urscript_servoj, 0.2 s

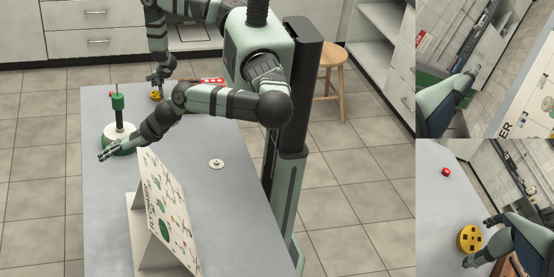R joints 100 31 -4 113 34 37 61, 300 -466 41, -1 0 -100, 21 -98 0, 77, tips 13 -6 104, 20 84 106, 6 84 105, -8 34 55. L joints 152 69 32 120 49 2 -59, 470 313 320, 1 0 -100, -96 27 0, 25, tips 47 -87 62, 23 -120 82, 3 -129 85, -15 -122 82. Torso joints 810. Base. Camera 547 1464 1292, -19 -77 -61, -98 21 4
servoj([1.7480, 0.5474, -0.0714, 1.9799, 0.6016, 0.6414, 1.0713]) # right
rq_move(11) # right
set_thumb([0.013, -0.006, 0.104]) # right
set_index([0.020, 0.084, 0.106]) # right
set_middle([0.006, 0.084, 0.105]) # right
set_ring([-0.008, 0.034, 0.055]) # right
servoj([2.6468, 1.2061, 0.5578, 2.1025, 0.8627, 0.0380, -1.0318]) # left
rq_move(177) # left
set_thumb([0.047, -0.087, 0.062]) # left
set_index([0.023, -0.120, 0.082]) # left
set_middle([0.003, -0.129, 0.085]) # left
set_ring([-0.015, -0.122, 0.082]) # left
set_torso([0.810])
set_base([0.000, 0.000, 0.0000])

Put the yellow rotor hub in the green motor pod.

servoj([1.6930, 0.5449, -0.0520, 1.9265, 0.5897, 0.6345, 1.0680]) # right
rq_move(10) # right
set_ring([-0.008, 0.034, 0.054]) # right
set_ring([-0.015, -0.121, 0.082]) # left
set_base([0.000, 0.000, -0.0003])
